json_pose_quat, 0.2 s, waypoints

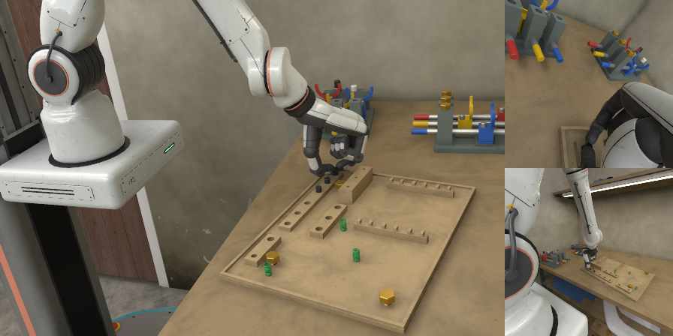R 550 159 21, 0 0 -100, 73 68 0, 0, tips 24 51 154, 26 79 156, 9 63 90, -14 59 80, -31 59 73. Base. Camera 798 -847 541, -36 83 -42, 93 34 -13
{"arm": {"position": [0.550, 0.159, 0.021], "rotation": [0.001, 0.398, 0.917, -0.001], "gripper": 0.000, "thumb": [0.024, 0.051, 0.154], "index": [0.026, 0.079, 0.156], "middle": [0.009, 0.063, 0.090], "ring": [-0.014, 0.059, 0.080], "little": [-0.031, 0.059, 0.073]}, "base": [0.000, 0.000, 0.000]}

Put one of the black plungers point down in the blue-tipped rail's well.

{"arm": {"position": [0.550, 0.163, 0.035], "rotation": [0.000, 0.394, 0.919, -0.001], "thumb": [0.025, 0.058, 0.151], "index": [0.027, 0.073, 0.153], "middle": [0.009, 0.064, 0.089], "ring": [-0.015, 0.061, 0.080], "little": [-0.031, 0.060, 0.072]}}
